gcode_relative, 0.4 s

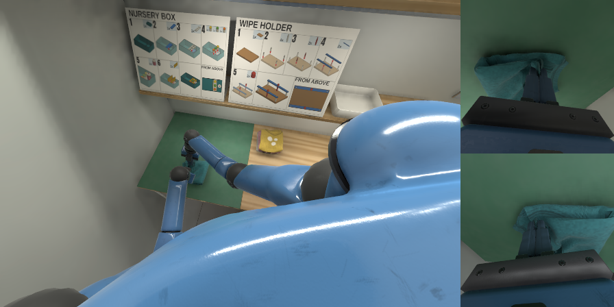R 559 23 31, -2 26 -96, -57 -80 -20, 5. L 476 64 32, 33 -3 -94, 63 75 20, 5. Base. Camera 90 -27 856, 45 -20 -87, -41 -91 0

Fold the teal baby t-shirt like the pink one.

T1 G91 G1 X0.0 Y0.0 Z0.0 A0.0 B0.0 C0.0 S18.0
T2 G91 G1 X0.0 Y0.0 Z0.0 A0.0 B0.0 C0.0 S17.9
